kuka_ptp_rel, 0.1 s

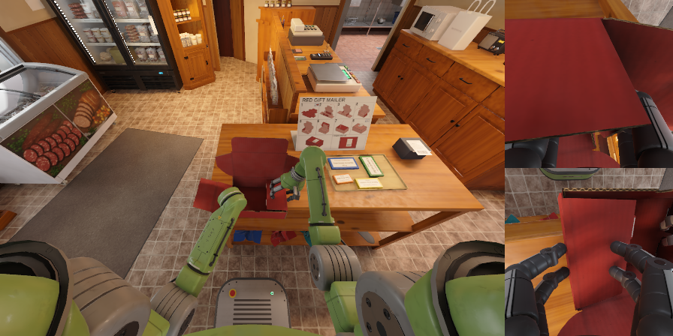R joints 0 -24 80 52 69 -136 -31, 474 -126 947, 1 29 -96, 4 96 29, 54, tips 18 -35 147, 18 35 147, -18 35 147, -18 -35 147. L joints -25 -34 57 81 11 -95 -40, 484 89 887, 50 10 -86, 3 99 13, 0, tips 18 10 146, 18 -4 146, -18 -6 145, -18 7 146. Torso joints 760. Base. Head 0 52. Camera 105 -1 1601, 62 0 -78, 0 -100 0

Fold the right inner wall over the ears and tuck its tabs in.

R: PTP_REL {A1 -1.02, A2 0.43, A3 -0.53, A4 -0.08, A5 -1.69, A6 0.12, A7 0.42}
R: GRIP(54.2)
R: SET_thumb({thumb_x 1.0, thumb_y -0.8, thumb_z 0.0})
